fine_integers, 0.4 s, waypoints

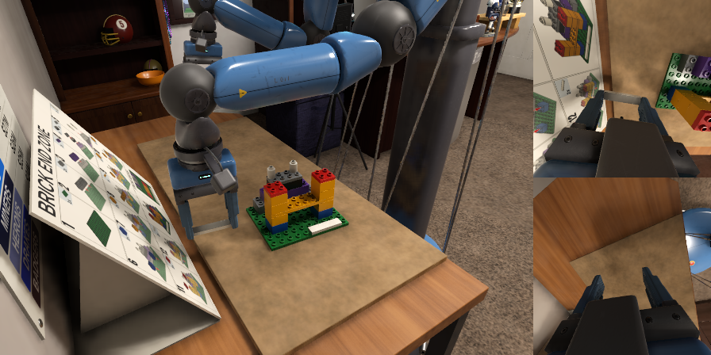R 460 -303 144, 15 -3 -99, -96 24 -15, 70. L 642 169 76, 0 0 -100, -98 20 0, 63. Base. Camera 776 605 446, -41 -74 -54, -86 51 -4
46010,-30261,14359,-18756,23919,-1760,7012,64217,16883,7625,19808,-24347,1,6309,0,0,0

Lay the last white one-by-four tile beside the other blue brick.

45966,-30274,14376,-18754,23917,-1767,7013,57486,22181,7510,20445,-23902,-55,5311,-14,-9,-1
